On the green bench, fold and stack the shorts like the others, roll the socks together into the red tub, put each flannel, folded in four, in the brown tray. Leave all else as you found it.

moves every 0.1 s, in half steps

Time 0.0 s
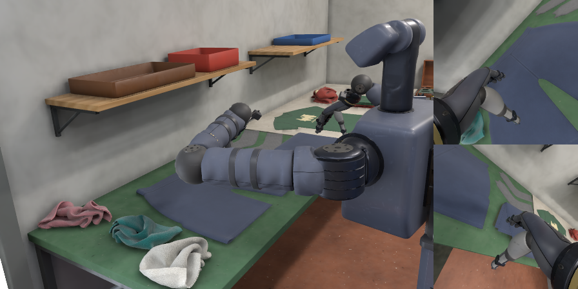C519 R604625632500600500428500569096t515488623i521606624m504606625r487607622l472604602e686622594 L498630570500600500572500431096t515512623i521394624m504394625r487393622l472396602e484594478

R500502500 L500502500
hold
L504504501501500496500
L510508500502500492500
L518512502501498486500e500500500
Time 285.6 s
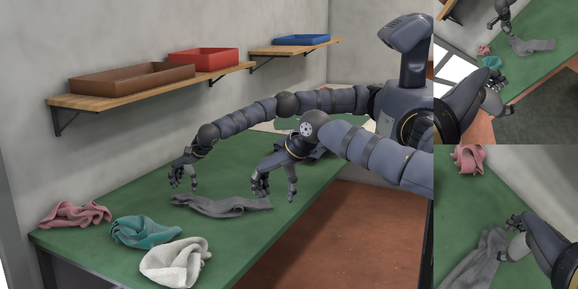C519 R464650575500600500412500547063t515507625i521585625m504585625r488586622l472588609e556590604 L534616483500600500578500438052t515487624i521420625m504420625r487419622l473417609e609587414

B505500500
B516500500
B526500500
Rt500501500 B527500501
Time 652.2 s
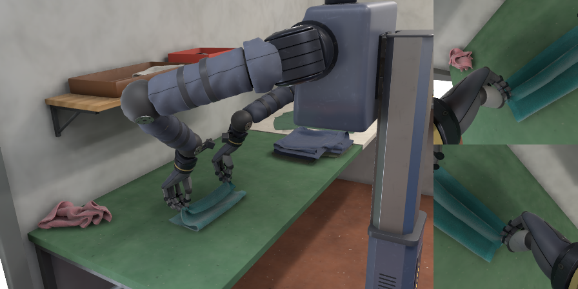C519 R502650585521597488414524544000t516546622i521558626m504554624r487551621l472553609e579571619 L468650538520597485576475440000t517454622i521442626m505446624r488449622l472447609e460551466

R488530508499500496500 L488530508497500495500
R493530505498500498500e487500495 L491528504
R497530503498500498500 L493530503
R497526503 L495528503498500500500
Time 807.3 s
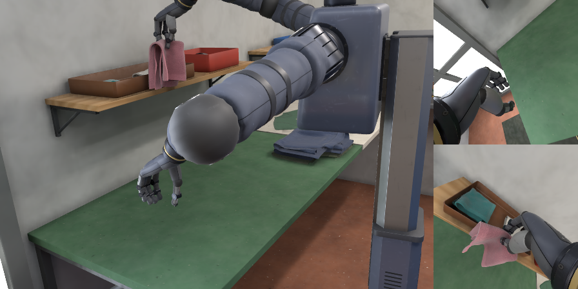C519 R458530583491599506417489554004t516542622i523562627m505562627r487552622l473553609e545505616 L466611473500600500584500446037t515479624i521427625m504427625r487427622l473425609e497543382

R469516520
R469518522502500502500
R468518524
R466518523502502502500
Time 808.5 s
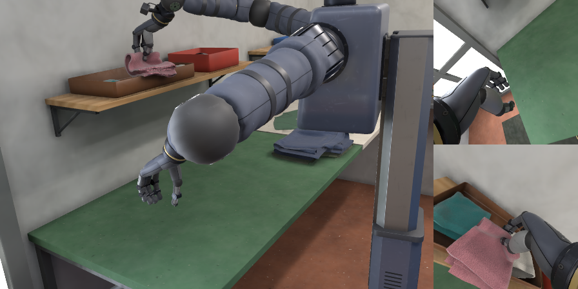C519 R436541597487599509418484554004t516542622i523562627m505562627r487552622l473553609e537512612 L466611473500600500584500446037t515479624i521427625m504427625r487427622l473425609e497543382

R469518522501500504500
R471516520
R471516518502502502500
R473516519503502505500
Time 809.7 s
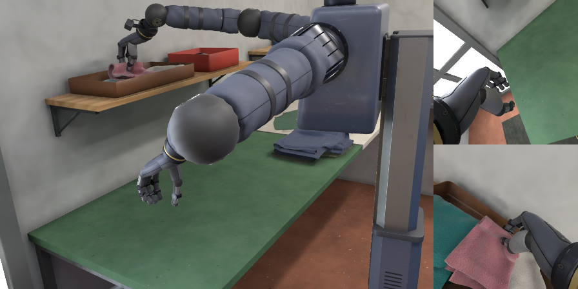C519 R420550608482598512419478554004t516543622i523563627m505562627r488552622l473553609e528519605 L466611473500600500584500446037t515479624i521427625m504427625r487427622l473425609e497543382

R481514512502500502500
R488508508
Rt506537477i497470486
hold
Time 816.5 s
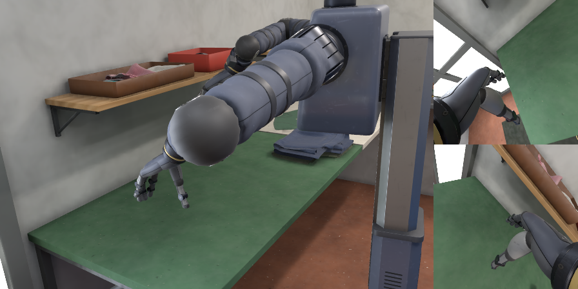C519 R496584567500600500405500532096t515488623i521606624m504606625r487606621l472604602e561530629 L466611473500600500584500446096t515512623i521394624m504393626r487393622l473398604e497544382

R507548495500498500500
R502532498
hold
R500504500
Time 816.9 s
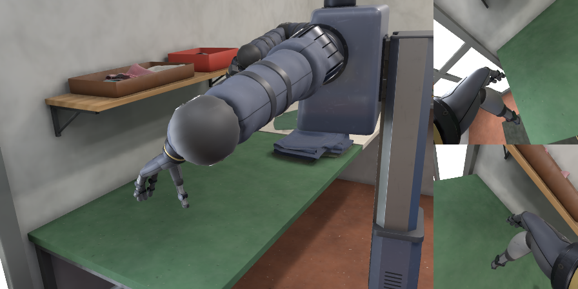C519 R497589566500600500405500531096t515488623i521606624m504606625r487606621l472604602e561533629 L466611473500600500584500446096t515512623i521394624m504393626r487393622l473398604e497544382

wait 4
L500504498
hold
hold
hold
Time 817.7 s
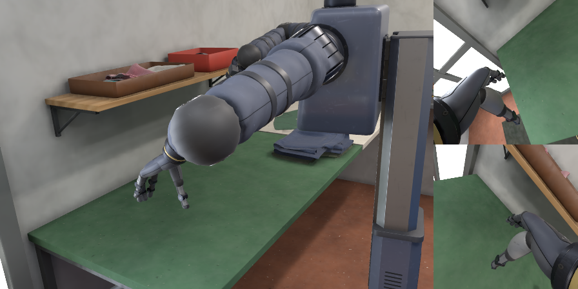C519 R497589566500600500405500531096t515488623i521606624m504606625r487606621l472604602e561533629 L466611473500600500584500446096t515512623i521394624m504393626r487393622l473398604e498544382

hold
hold
hold
hold
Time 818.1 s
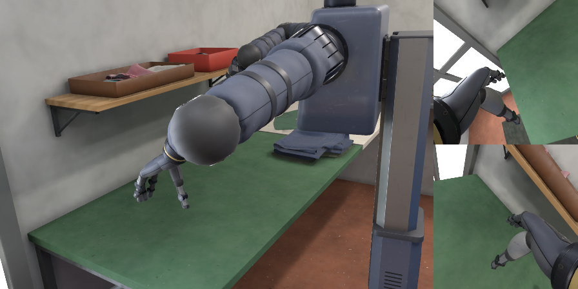C519 R497589566500600500405500531096t515488623i521606624m504606625r487606621l472604602e561533629 L466611473500600500584500446096t515512623i521394624m504393626r487393622l473398604e498544382

hold
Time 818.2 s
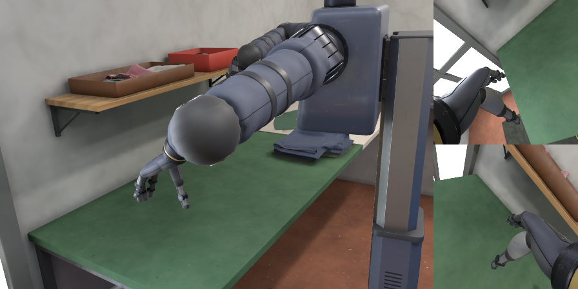C519 R497589566500600500405500531096t515488623i521606624m504606625r487606621l472604602e561533629 L466611473500600500584500446096t515512623i521394624m504393626r487393622l473398604e498544382

hold
hold
hold
hold
L502502500
done
